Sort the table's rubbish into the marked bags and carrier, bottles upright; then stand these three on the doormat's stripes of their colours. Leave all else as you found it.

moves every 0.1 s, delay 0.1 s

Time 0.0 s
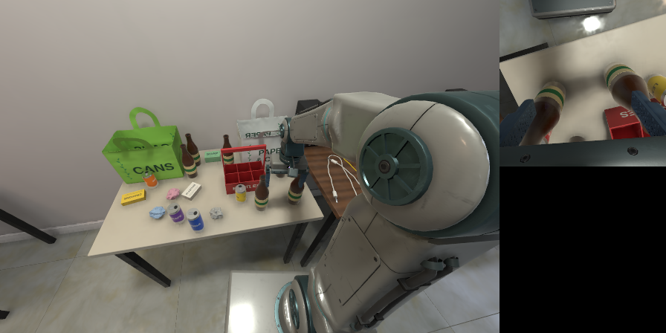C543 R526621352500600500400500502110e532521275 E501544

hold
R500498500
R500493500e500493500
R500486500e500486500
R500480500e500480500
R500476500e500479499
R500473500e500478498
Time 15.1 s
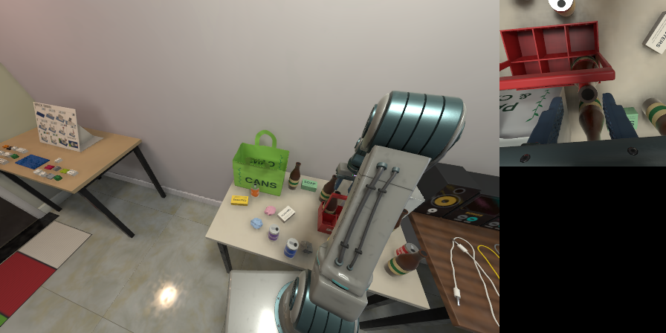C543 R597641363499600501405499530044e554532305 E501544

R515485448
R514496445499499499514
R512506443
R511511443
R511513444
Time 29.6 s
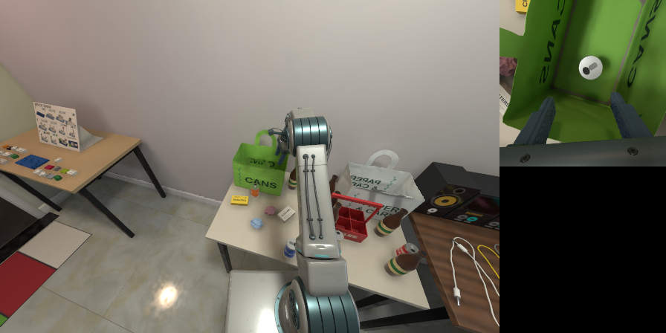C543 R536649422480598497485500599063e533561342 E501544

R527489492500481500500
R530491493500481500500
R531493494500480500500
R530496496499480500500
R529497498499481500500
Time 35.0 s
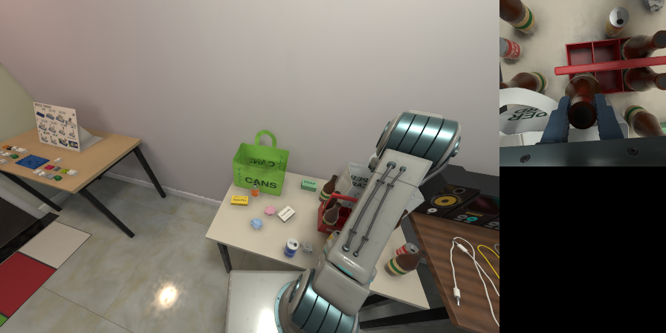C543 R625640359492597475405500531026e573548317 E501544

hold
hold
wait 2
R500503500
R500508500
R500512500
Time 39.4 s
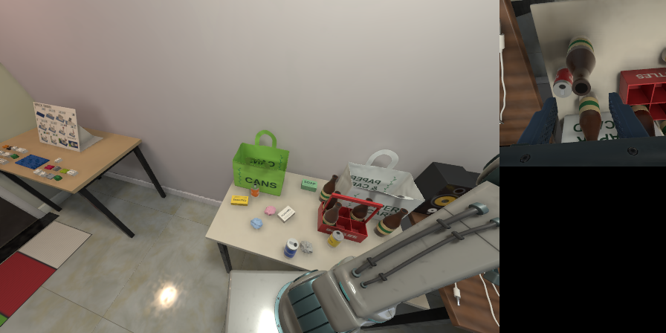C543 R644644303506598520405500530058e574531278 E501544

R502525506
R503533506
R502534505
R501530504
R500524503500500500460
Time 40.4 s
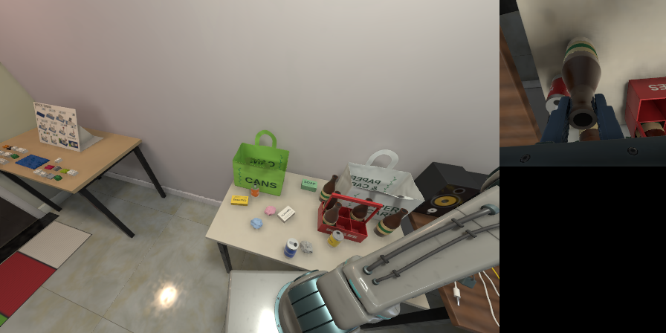C543 R646662306506598520405500530026e586539281 E501544

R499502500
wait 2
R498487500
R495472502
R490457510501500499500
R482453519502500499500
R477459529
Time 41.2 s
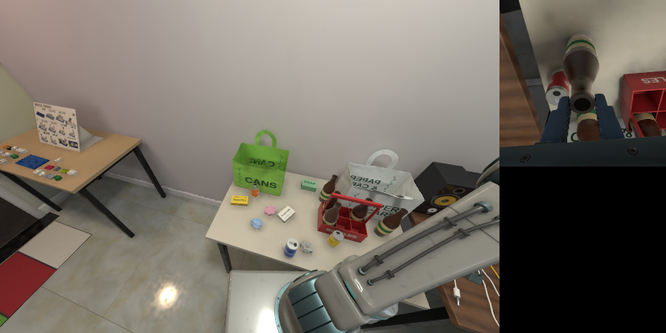C543 R643650309507598521405500530027e575532280 E501544

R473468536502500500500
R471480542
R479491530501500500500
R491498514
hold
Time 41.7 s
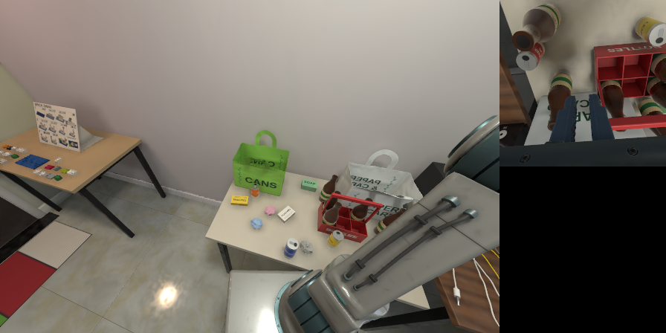C543 R631639324508597523405500530014e564527282 E501544

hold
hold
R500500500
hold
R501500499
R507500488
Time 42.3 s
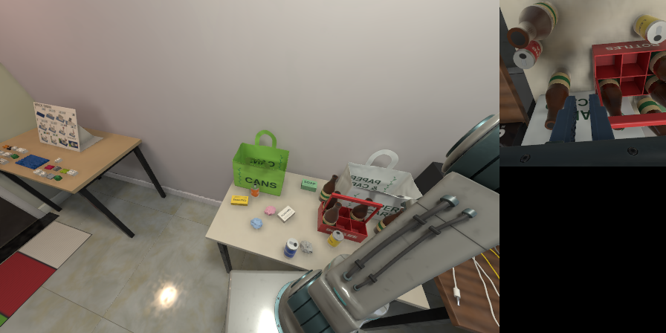C543 R631638325507597523405500530014e564527282 E501544

R514501475499500500540
R522505463498500501540
R526510458498500501540
R524514461498500501516
R519512468
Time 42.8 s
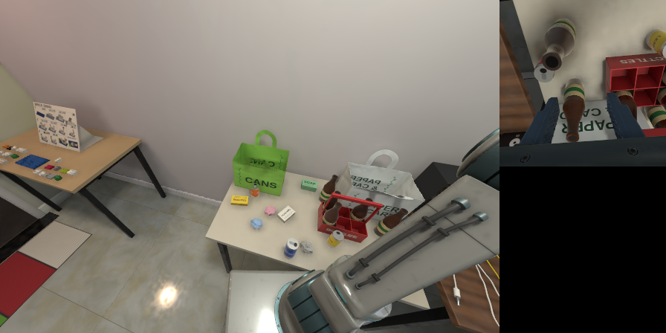C543 R640641309506598521405500530054e571530279 E501544

R510508482
R504503493
hold
hold
hold
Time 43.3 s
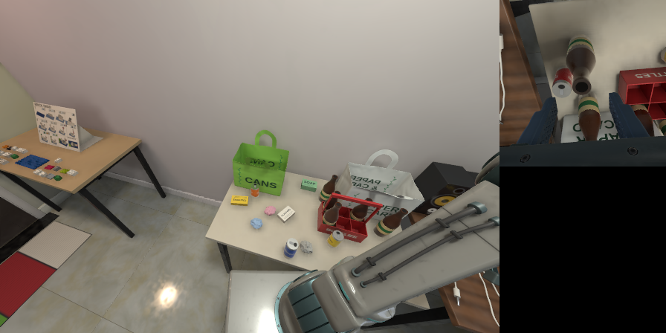C543 R644644303506598520405500530059e574531278 E501544

hold
R501512503
R502525505
R502534506
R502534504
R500530503
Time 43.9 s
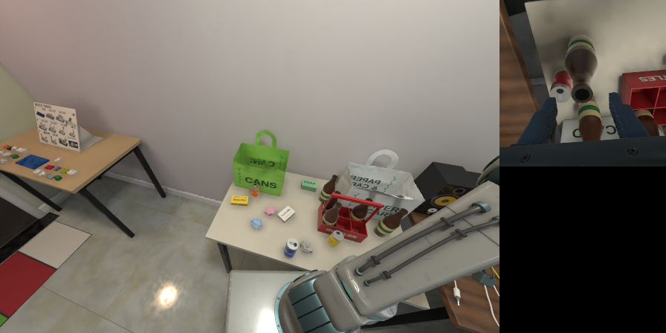C543 R644654305506598520405500530059e581535280 E501544

R500525503500499500460
R500515502500499500460
R501506501500500499460
R500501500500500500487
hold
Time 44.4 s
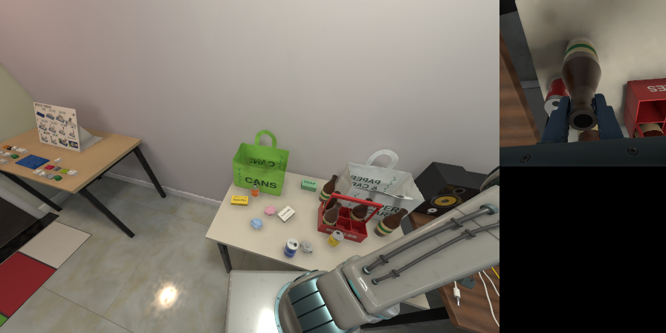C543 R645662306506598520404500529026e586538281 E501544

R500501500500500500500
hold
hold
hold
R498486500
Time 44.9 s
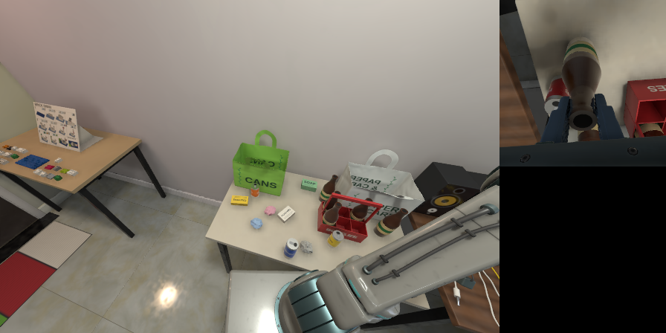C543 R645662306506598520404500529026e586538281 E501544

R495471502
R489457510
R483454520501500499500
R478459530502500499500
R473467537502500499500
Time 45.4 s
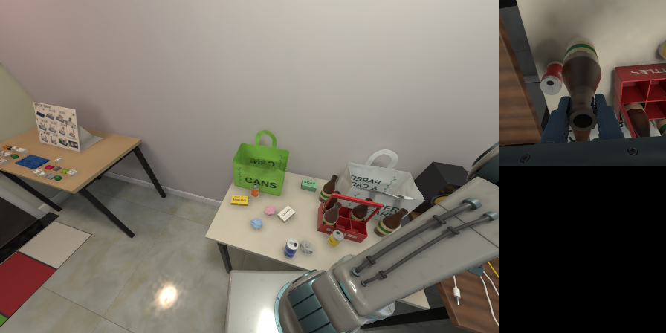C543 R638644313507597521404500529026e571530280 E501544

R471479543502501500500
R470488546502501500500
R471497546502500500500
R472502544502500499500
R478506536
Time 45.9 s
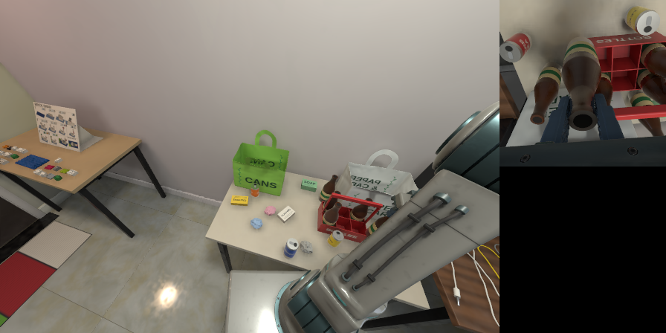C543 R624639335508597524405500530026e561527285 E501544

R485507525
R493504512501500500500
hold
hold
R500499500
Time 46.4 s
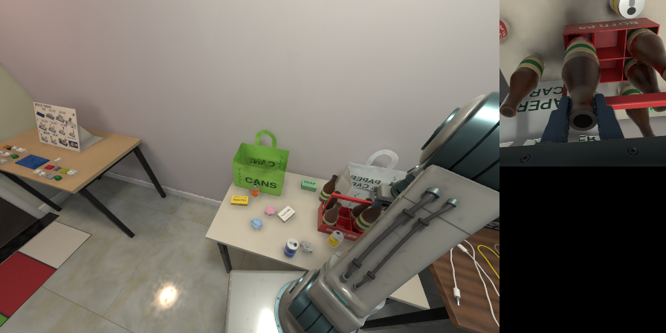C543 R620641342508596525405500530026e561528287 E501544

hold
R500502500
R501506500
R501510500
R500513501499500500500
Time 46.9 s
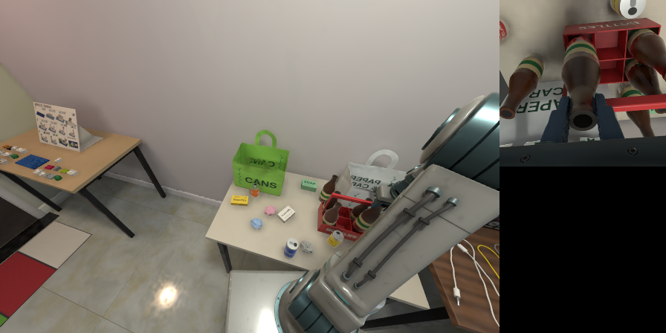C543 R620644342508596525405500530026e563529288 E501544

R500517502498500501500
R501522504497500501500
R503528505497500501500
R502530504497500501500
R500525502
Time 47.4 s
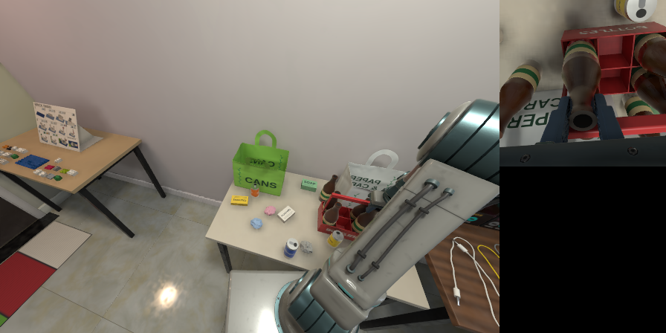C543 R621656344507598521405500530026e570534296 E501544

R499516500
R500509499
R500505499
R500502500
hold
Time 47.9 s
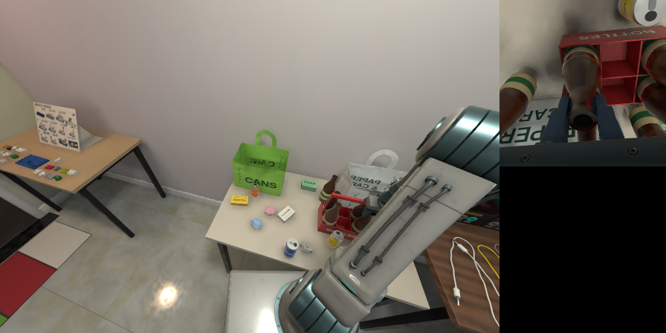C543 R621661344507598520405500531026e573536298 E501544

hold
R500499500500500500518
R500496500
R499484498500499500500
R497472496499498500500
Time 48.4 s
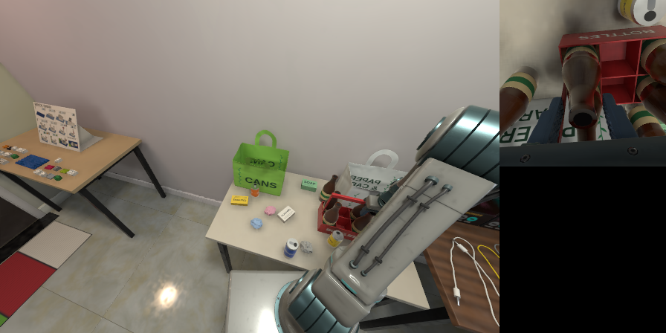C543 R621659344506598520405500530044e571535297 E501544

R489465490498495501500
R478468485496491501500
R467482480494487501500
R460499478493484501534
R460518481493482501500
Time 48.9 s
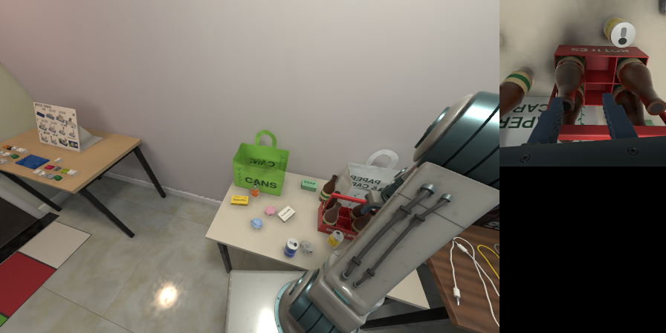C543 R608648336502599514401501513045e559528289 E501544

R464530486493481501500
R469539491492482501500
R474542494493484500500
R479538497494486500500
R485530499496489499500
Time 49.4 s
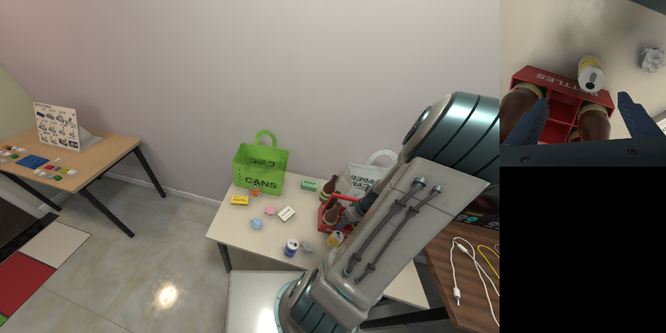C543 R593667331499600501402500481078e563532298 E501544

R492517500498494499500
R497506500499498500500
hold
hold
R500513502
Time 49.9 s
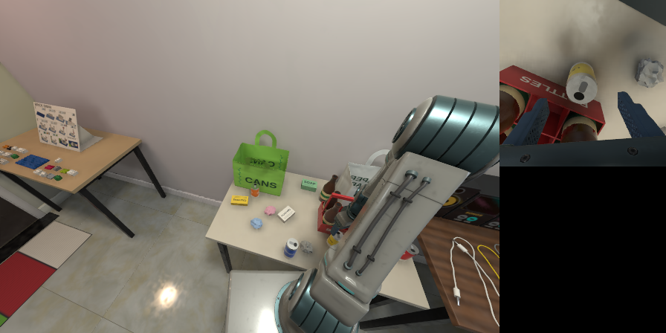C543 R591670332500600499403500478078e564534302 E501544

R501526503
R501536502
R501535501
R499531500
R500525500501500500462
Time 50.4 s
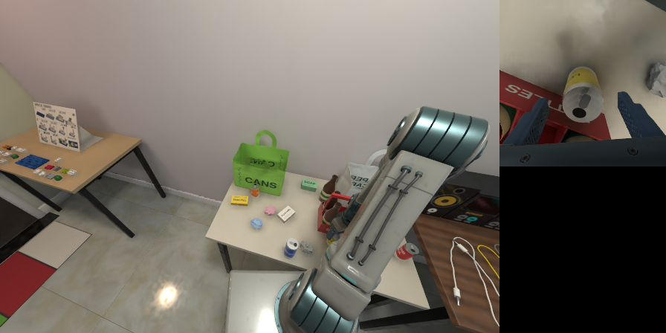C543 R591686332500600499402500478078e573544312 E501544

R500515500
R501506500
R500501500
hold
hold
hold
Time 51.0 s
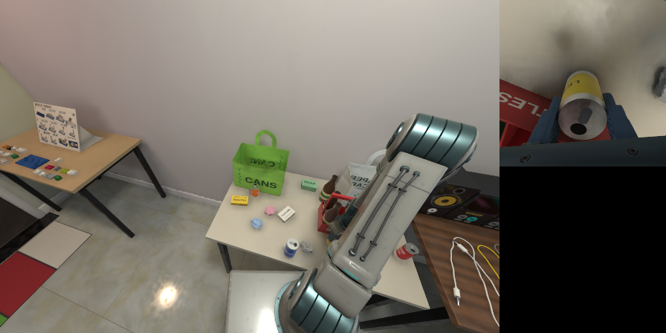C543 R592690332500600500402500478044e576547314 E501544

hold
R499487500
R498471501500499500500
R494455502500497500500
R489448503499495500500
R483446504499492500500
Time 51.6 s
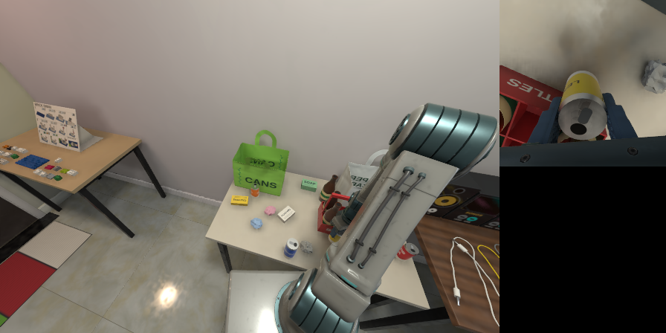C543 R589674333500600500403500474044e565536305 E501544

R479447506500491500500
R478449509500490500500
R477451514500490500500
R476456523500490500500
R475461531500490501500
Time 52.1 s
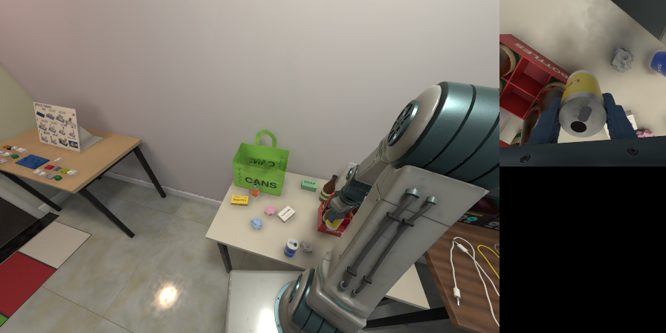C543 R578648339501600500409501458043e548525288 E501544

R476469539499490501500
R477476544500489500500
R478482548500489500500
R479484551500490500500
R479486551500491501500
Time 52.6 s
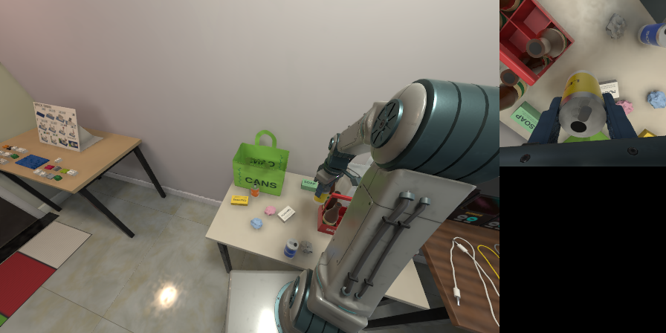C543 R566636362500600499418500442043e546526294 E501544

R478487551501491501500
R477489550501490500500
R475491550501490500500
R472494549500490500500
R470497548500490500500
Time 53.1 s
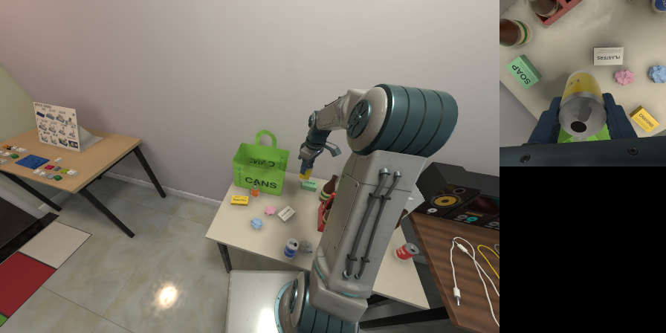C543 R554630387500600499430500429043e546533309 E501544

R467502546500489500500
R465506543501489500500
R462510540501490500500
R460512538501490500500
R458517535500490500500
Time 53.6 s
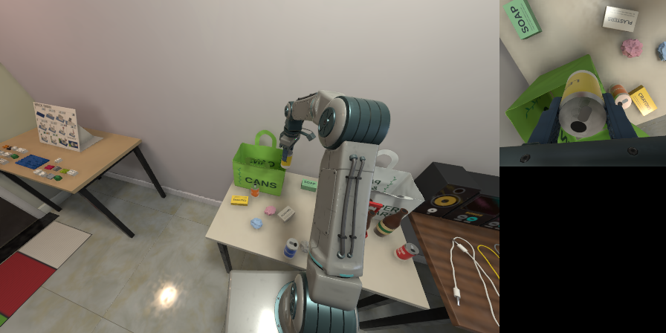C543 R536633409500600499444500417043e542545327 E501544

R458520532500490500500
R458524529501490500500
R458527527501490500500
R461532525501489500500
R464536523500488500500
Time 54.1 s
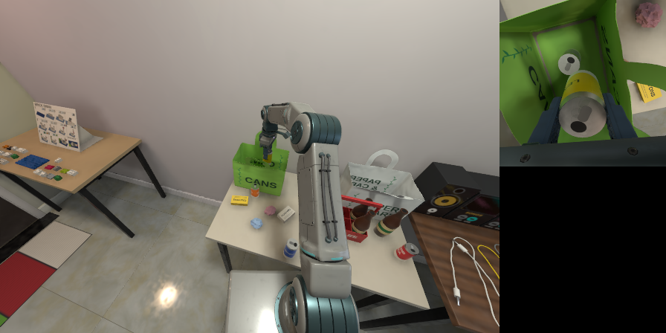C543 R514646424501600500460500408043e532561343 E501544

R469541520500490501500
R473546517500494501500
R478550514501497500500
R483552510
R489553507501499500500
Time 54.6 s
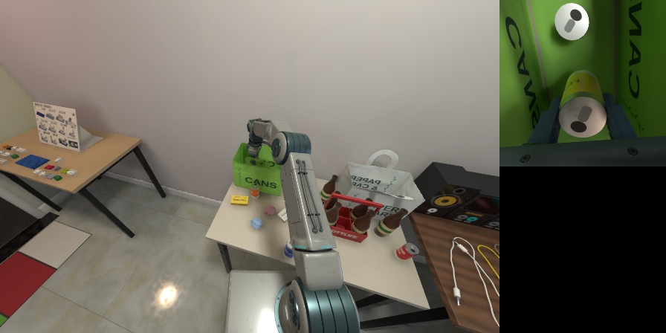C543 R501670432500600499470500405043e524582353 E501544

R494551504
R498542502500499500500
R499529500500499500500
R500515500
hold
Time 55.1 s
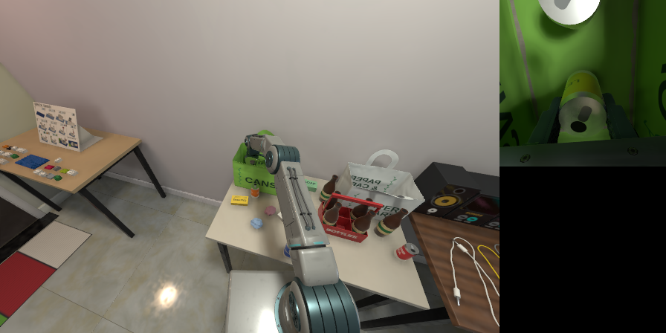C543 R500688434500600500471500404044e522594357 E501544

hold
hold
R500500500500500500518
R500497500
R500484500500501500500
R500468500500502500500
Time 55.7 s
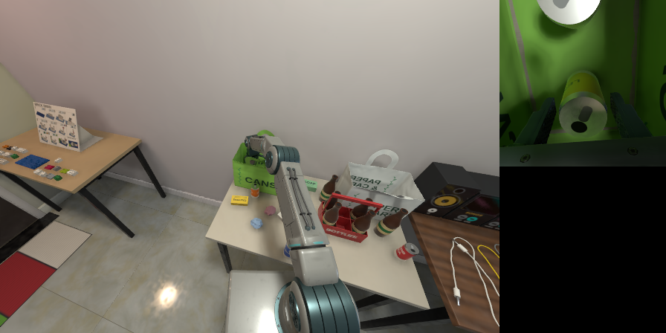C543 R500688433500600500471500404061e522593356 E501544

R499453500500503501500
R497446499500504501500
R490443497500505501500
R483447495501506501500
R478458494501511502500
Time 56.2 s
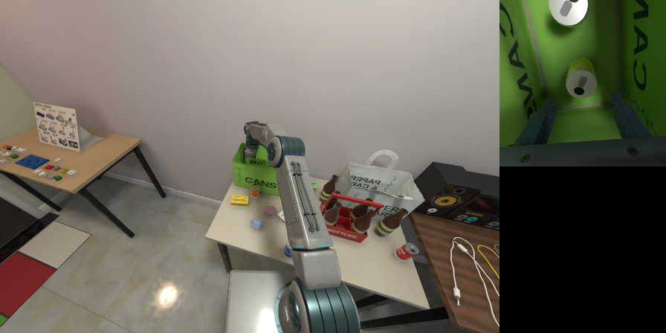C543 R497663433499600500465500406061e521578351 E501544

R476469494502516503500
R473476493502519503500
R470478492503520504500
R466480490503520504500
R466483489503520504500
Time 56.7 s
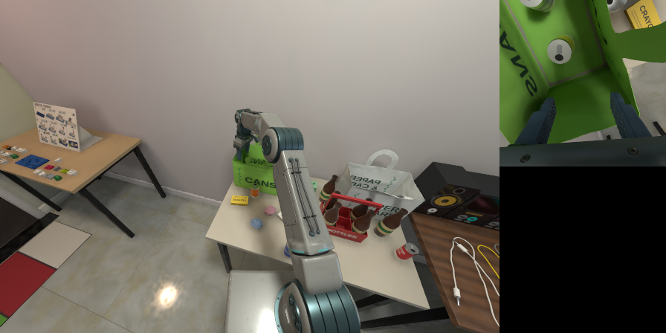C543 R483648429494600506439501421061e516568345 E501544

R467487487503519503500
R471491484503519503500
R476496480503519503500
R479501477503520503500
R484506473504520502500
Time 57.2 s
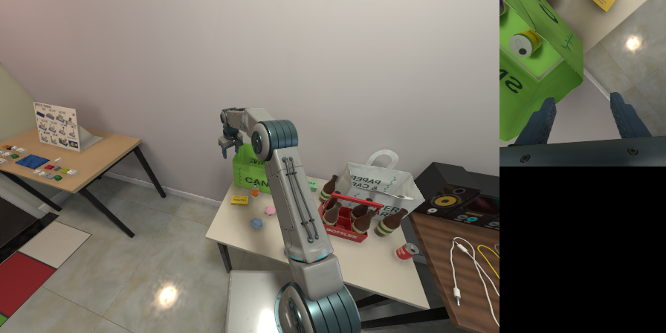C543 R468643421492599513416500446061e508558336 E501544

R488511470504519501517
R494516467504519501500
R499519467504520502500
R505520469505520502500
R510519472505520501500
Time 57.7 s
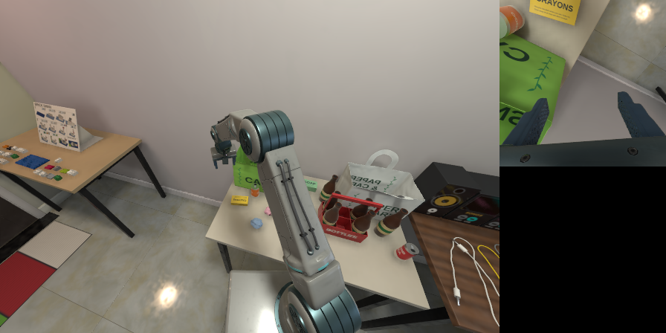C543 R464651406495597523402500479078e501548324 E501544

R516519477504519500500
R521518481504519499500
R527516486504520499500
R532516489504520499500
R537516492504520499500
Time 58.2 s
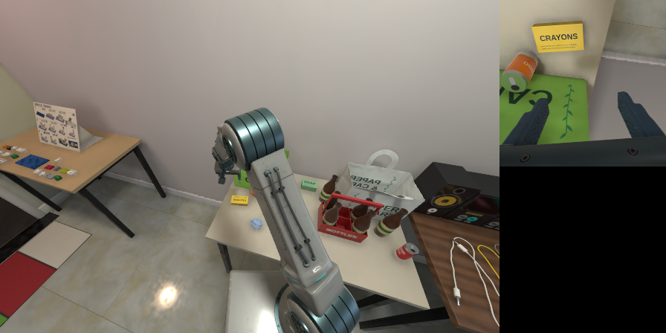C543 R474660396505595531401501514078e494546316 E501544

R541516494504519498500
R541515494505519498500
R540515495505519498500
R534513495504516499500
R527510497502512499500
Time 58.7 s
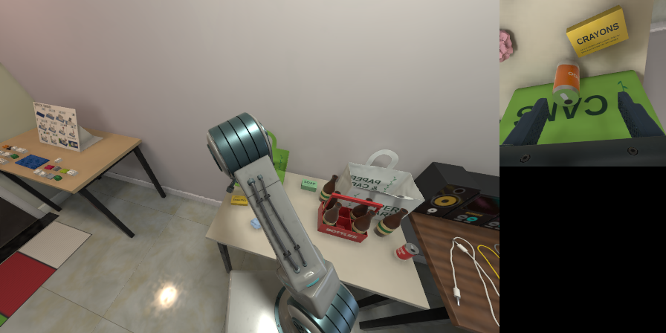C543 R494668392518592535411500546078e488548315 E501544

R515505498501507499500
hold
R500500499
R501500500500500500500
R501501502
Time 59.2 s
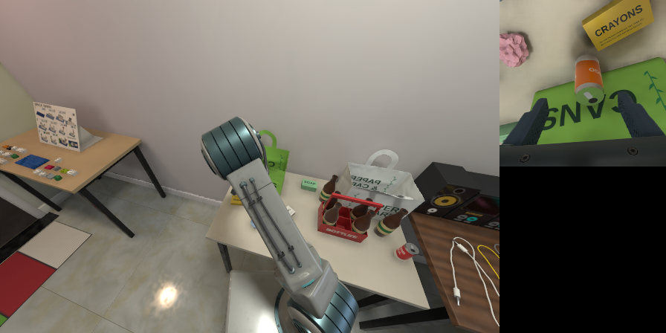C543 R500670391522591534415500553078e487549315 E501544

R503508508
R505516516
R507522521
R508525522
R508527518
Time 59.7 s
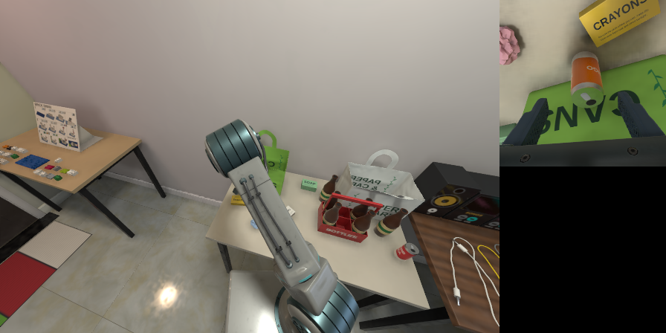C543 R502677398522591534415500553078e487556323 E501544

R506528514
R504525509
R502520505500500500462
R501512502
R501505501
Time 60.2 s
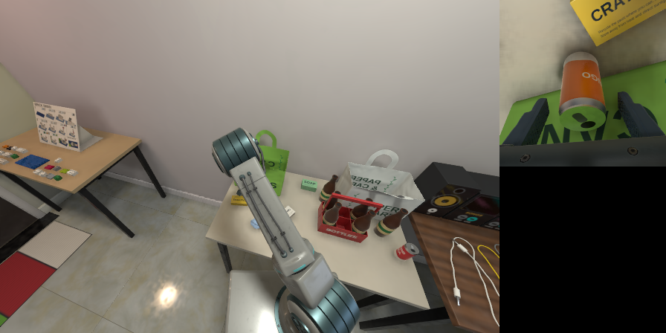C543 R504689404522591534415501553065e486566331 E501544

hold
hold
R500501500
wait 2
R499487497
R496472492
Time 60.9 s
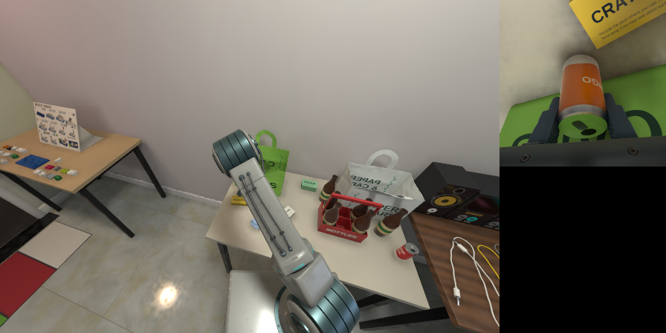C543 R504689404522591534415500553044e487565330 E501544

R492458483
R490455475
R490451474500501500500
R492449477
R497447482500502500500e515466465
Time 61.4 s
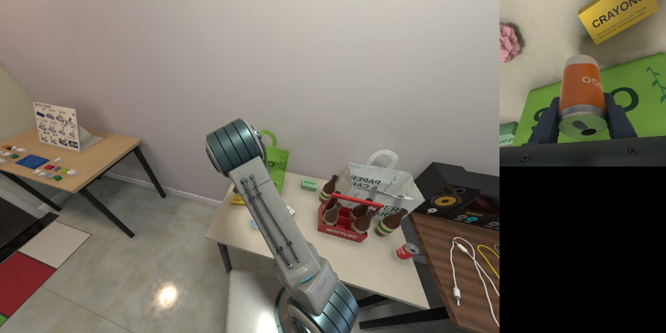C543 R500668394522591534416500554044e489547313 E501544

R504448486500504500500e520469468
R518455486500509500500
R531464484499513499500
R542472483499516499500
R548475483500517500500
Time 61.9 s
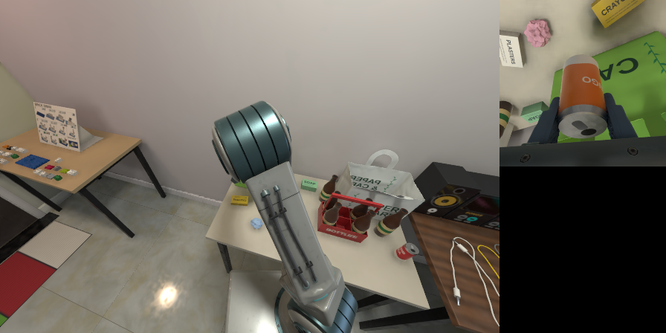C543 R508645386526591531424500565044e498534299 E501544

R551477483500518500500
R550477486500518500500
R544479496500519499500
R537481507500519499500
R526484522500520499500
